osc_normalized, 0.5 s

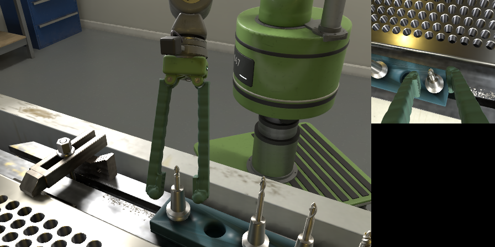R 553 531 1033, 23 49 -84, 91 -42 0, 51. Camera 657 963 1450, -23 -81 -55, -96 28 -2

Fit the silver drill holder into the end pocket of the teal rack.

[-0.130, -0.272, 0.462, -0.003, -0.006, 0.010, -0.40]
